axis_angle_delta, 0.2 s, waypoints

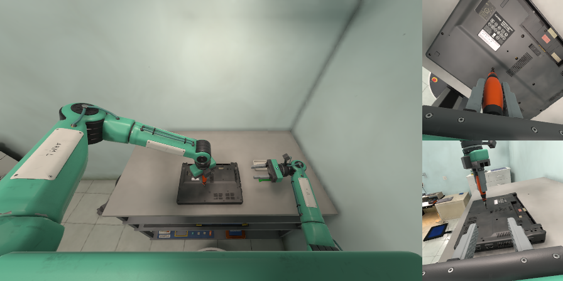R 526 -228 118, -1 99 -12, 100 1 0, 50. L 488 34 124, -1 0 -100, 53 -85 0, 26. Base. Head 0 46. Camera 136 -1 759, 69 0 -72, 0 -100 0

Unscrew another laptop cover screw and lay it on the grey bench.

right position: 0.0 0.0 0.0
left position: 0.0 0.0 0.0; rotation: 0.00 -0.02 -1.00 29.9; gripper: 0.0
base: 0.0 0.0 0.0
